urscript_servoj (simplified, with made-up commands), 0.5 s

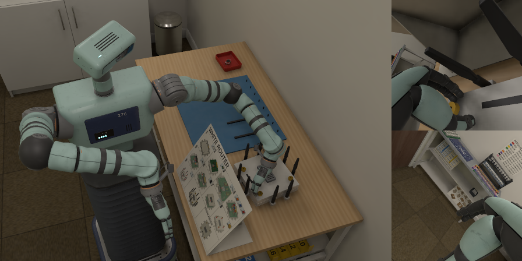R joints 124 32 -101 99 -120 77 -105, 476 41 349, 0 0 -100, 100 0 0, 81, tips 13 -10 103, 18 89 104, 3 90 105. L joints -11 66 2 87 123 -71 -59, 332 499 65, 7 4 -100, -56 83 0, 30, tips 13 -19 104, 17 -60 105, 3 -63 105. Torso joints 322. Base. Camera 1029 -122 1405, -61 28 -74, 40 92 2
right: servoj([2.1582, 0.5663, -1.7664, 1.7308, -2.0982, 1.3403, -1.8322])
right: rq_move(0)
right: set_thumb([0.013, -0.010, 0.103])
right: set_index([0.018, 0.089, 0.104])
right: set_middle([0.003, 0.090, 0.105])
left: servoj([-0.1967, 1.1484, 0.0376, 1.5152, 2.1408, -1.2348, -1.0329])
left: rq_move(159)
left: set_thumb([0.013, -0.019, 0.104])
left: set_index([0.017, -0.060, 0.105])
left: set_middle([0.003, -0.063, 0.105])
set_torso([0.322])
set_base([0.000, 0.000, 0.0000])

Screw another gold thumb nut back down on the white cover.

right: servoj([2.1589, 0.5677, -1.7665, 1.7333, -2.0993, 1.3405, -1.8306])
left: servoj([-0.1000, 1.1415, -0.0152, 1.4632, 2.1311, -1.2554, -1.0082])
left: rq_move(164)
left: set_middle([0.004, -0.060, 0.105])
set_base([0.000, 0.000, 0.0001])
